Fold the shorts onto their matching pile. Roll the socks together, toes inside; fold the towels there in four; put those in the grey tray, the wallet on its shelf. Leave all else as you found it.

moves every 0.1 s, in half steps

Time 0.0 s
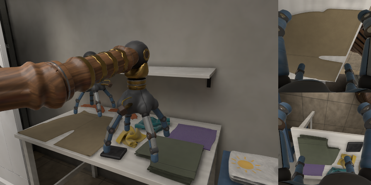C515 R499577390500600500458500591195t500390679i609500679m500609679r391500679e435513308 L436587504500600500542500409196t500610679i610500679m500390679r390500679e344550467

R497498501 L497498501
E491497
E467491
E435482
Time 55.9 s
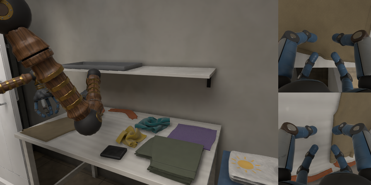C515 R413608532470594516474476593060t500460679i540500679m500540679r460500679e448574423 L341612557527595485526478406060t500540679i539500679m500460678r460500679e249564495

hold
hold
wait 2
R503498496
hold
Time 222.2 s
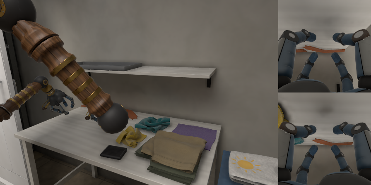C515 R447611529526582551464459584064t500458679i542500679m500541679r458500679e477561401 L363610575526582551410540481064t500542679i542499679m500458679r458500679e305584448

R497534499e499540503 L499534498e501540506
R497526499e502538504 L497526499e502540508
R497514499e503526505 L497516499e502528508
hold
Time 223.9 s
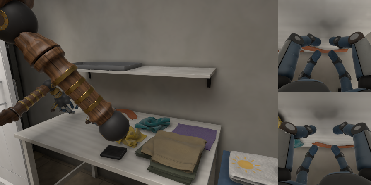C515 R446617529526582551464460584064t500458679i542500679m500541679r458500679e477569402 L371617590527580553411542482038t500529676i526500676m500472675r472500676e306592463

L518498540504500498500
L518498540504500498500t500502501
L518500540504500498500
L518500540505500497500
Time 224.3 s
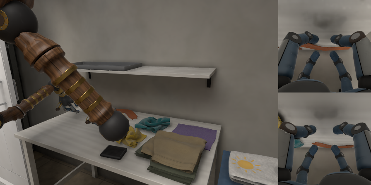C515 R446617529526582551464460584064t500458679i542500679m500541679r458500679e477569402 L375617599528578555412543483050t500535679i535500679m500466678r466500679e308590472

L518500540
L520498539503502496500
L520498539503502496500
L518500538504500498500
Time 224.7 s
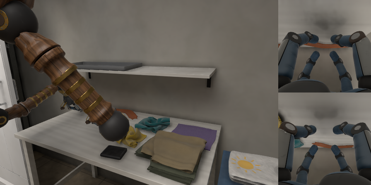C515 R446617529526582551464460584064t500458679i542500679m500541679r458500679e477569402 L380618608530577557412546485050t500535679i535500679m500466678r466500679e309588480

L518500540504500498500
L518500540504500498500
L519500537504500498500
L520498539505500497500
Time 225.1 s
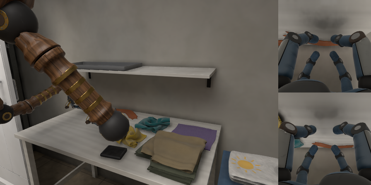C515 R446617529526582551464460584064t500458679i542500679m500541679r458500679e477569402 L385618618531575558413547486050t500535679i535500679m500466678r466500679e311585488

L520498539
L518500540504500498500
L518500540504500498500
L519500537504500498500
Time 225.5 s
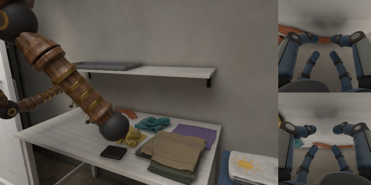C515 R446617529526582551464460584064t500458679i542500679m500541679r458500679e477569402 L389619627531573560413548487050t500535679i535500679m500466678r466500679e313582496

L520498539504500498500
L520498539
L520498539
L519498537
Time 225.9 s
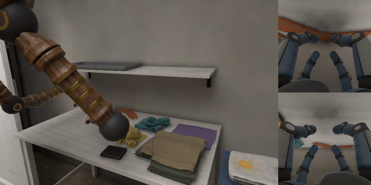C515 R446617529526582551464460584064t500458679i542500679m500541679r458500679e477569402 L394619637532572561414549488050t500535679i535500679m500466678r466500679e316577505

L520498539
L520498539
L520498539
L517506532
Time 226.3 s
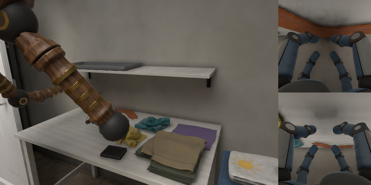C515 R446617529526582551464460584064t500458679i542500679m500541679r458500679e477569402 L399619646532572561414549488050t500535679i535500679m500466678r466500679e321570514

L512516523
L506522512
L503518505
L500510500
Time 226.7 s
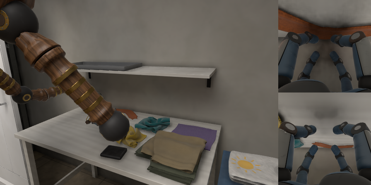C515 R446617529526582551464460584064t500458679i542500679m500541679r458500679e477569401 L401623650532572561414549488050t500535679i535500679m500466678r466500679e323567518

hold
hold
L499498498
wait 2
L500500500
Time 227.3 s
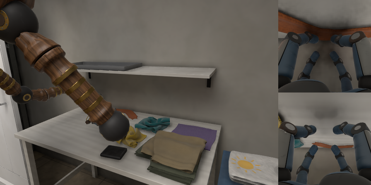C515 R446617529526582551464460584064t500458679i542500679m500541679r458500679e477569401 L401624650532572561414549488050t500535679i535500679m500466678r466500679e323567518

hold
L500500500
L499500503
L499500503
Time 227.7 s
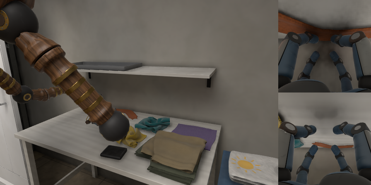C515 R446617529526582551464460584064t500458679i542500679m500541679r458500679e477569401 L402625651532572561414549488050t500535679i535500679m500466678r466500679e324566519

L500502500
L500502500
hold
L500498500
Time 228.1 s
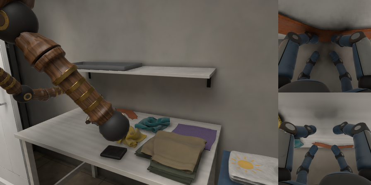C515 R446617529526582551464460584064t500458679i542500679m500541679r458500679e477569401 L402625651532572561414549488050t500535679i535500679m500466678r466500679e324566519

L500500500
L501500502
L498500501
hold
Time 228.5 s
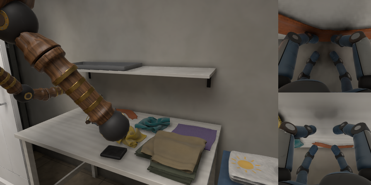C515 R446617529526582551464460584064t500458679i542500679m500541679r458500679e477569401 L402626652532572561414549488050t500535679i535500679m500466678r466500679e324565520

hold
L499498498
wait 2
L499500498
L500500500
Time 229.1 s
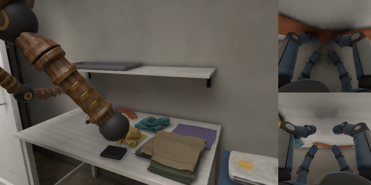C515 R446617529526582551464460584064t500458679i542500679m500541679r458500679e477569401 L402626652532572561414549488050t500535679i535500679m500466678r466500679e325565520

L500500500
L500500500
L500500500
hold
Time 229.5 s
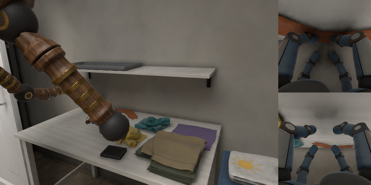C515 R446617529526582551464460584064t500458679i542500679m500541679r458500679e477569401 L403627652532572561414549488050t500535679i535500679m500466678r466500679e325565520

L499500498
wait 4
L500500500
hold
hold
Lt500501501
hold
L499500498
hold
hold
Lt500502501
L500502500
